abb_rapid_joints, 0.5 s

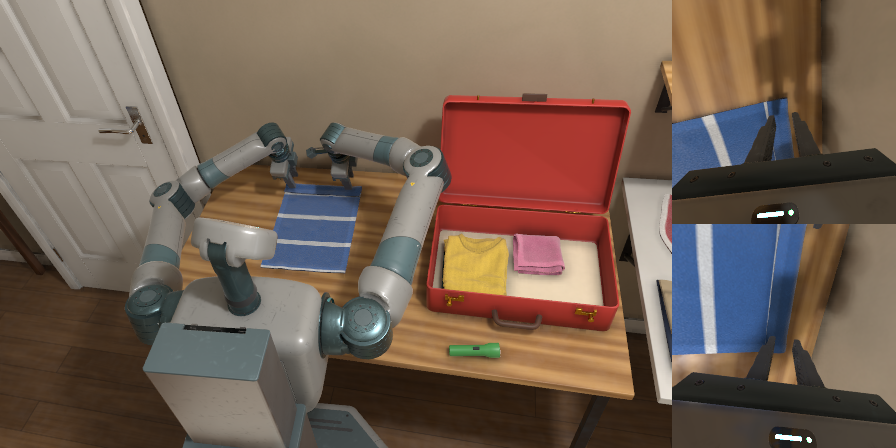R joints 103 19 -107 81 85 -70 -25, 772 -87 817, 34 -1 -94, 94 -3 34, 33. L joints 82 21 -72 81 63 -91 143, 777 103 814, 34 -1 -94, 94 -3 34, 31. Torso joints 523. Base. Camera -578 -392 2050, 67 18 -72, 15 -98 -11
T_ROB_R: MoveAbsJ [102.5,19.1,-107.4,80.6,85.3,-69.8,-25.0], vmax, fine, tool0;
T_ROB_R: g_MoveTo 32.8;
T_ROB_L: MoveAbsJ [81.9,21.1,-72.4,80.7,63.2,-91.0,143.4], vmax, fine, tool0;
T_ROB_L: g_MoveTo 31.2;
Set_torso [523.2];
Set_base [0.0,0.0,0.0];

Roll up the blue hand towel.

T_ROB_R: MoveAbsJ [97.2,9.7,-103.0,51.9,100.9,-83.4,-47.5], vmax, fine, tool0;
T_ROB_R: g_MoveTo 29.8;
T_ROB_L: MoveAbsJ [85.1,10.1,-71.5,50.5,73.4,-98.4,126.3], vmax, fine, tool0;
Set_base [0.0,0.3,0.0];
